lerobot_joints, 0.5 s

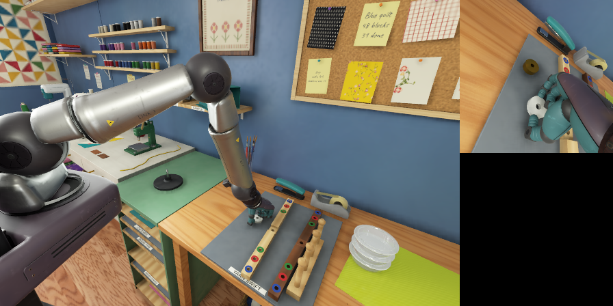R joints 57 71 9 89 -29 -15 4, 455 -396 764, 0 0 -100, 86 -51 0, 20, tips 16 22 106, 17 70 107, 6 44 71, -9 40 63, -21 39 57. Torso joints 769. Base. Camera -187 -437 1328, 89 22 -40, 25 -97 2
{"j1.pos": 57.3, "j2.pos": 71.2, "j3.pos": 8.7, "j4.pos": 88.7, "j5.pos": -29.3, "j6.pos": -15.1, "j7.pos": 4.0, "grip.pos": 21, "thumb_x.pos": 16.5, "thumb_y.pos": 22.0, "thumb_z.pos": 106.4, "index_x.pos": 17.2, "index_y.pos": 69.9, "index_z.pos": 107.0, "middle_x.pos": 6.0, "middle_y.pos": 43.7, "middle_z.pos": 70.6, "ring_x.pos": -9.4, "ring_y.pos": 40.3, "ring_z.pos": 62.9, "little_x.pos": -20.6, "little_y.pos": 38.9, "little_z.pos": 56.7, "t1.pos": 768.5, "forward.pos": 0.0, "left.pos": 0.0, "turn_left.pos": 0.0}

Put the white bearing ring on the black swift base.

{"j1.pos": 58.4, "j2.pos": 65.5, "j3.pos": 10.3, "j4.pos": 92.2, "j5.pos": -29.9, "j6.pos": -12.6, "j7.pos": 4.5, "grip.pos": 5, "thumb_x.pos": 17.4, "thumb_y.pos": 27.5, "thumb_z.pos": 105.0, "index_x.pos": 18.2, "index_y.pos": 63.0, "index_z.pos": 105.8, "middle_x.pos": 6.0, "middle_y.pos": 43.8, "middle_z.pos": 64.6, "ring_x.pos": -9.9, "ring_y.pos": 41.3, "ring_z.pos": 57.4, "little_x.pos": -20.7, "little_y.pos": 39.7, "little_z.pos": 52.9, "t1.pos": 768.6, "forward.pos": 0.0, "left.pos": 0.0, "turn_left.pos": 0.0}
